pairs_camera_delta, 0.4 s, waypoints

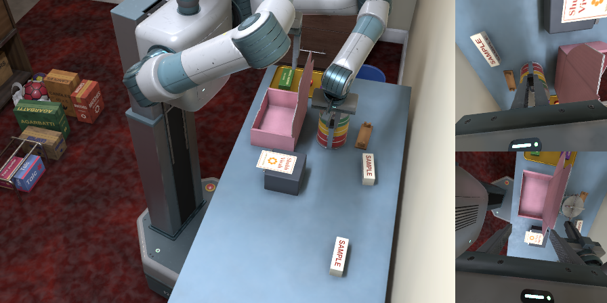R 147 -269 1611, 4 70 72, 96 17 -21, 97. L 331 -90 1702, 12 40 91, -96 -17 21, 13. Base. Camera 1325, -4 -69 -72

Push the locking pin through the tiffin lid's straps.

R: position x=+0 y=+0 z=+0 rotation rx=-0.1 ry=+0.0 rz=+0.0 | L: position x=+3 y=-7 z=+7 rotation rx=+0.0 ry=-0.1 rz=-0.2 grip=-13 | base forward=+0 left=+0 turn_left=+0.0
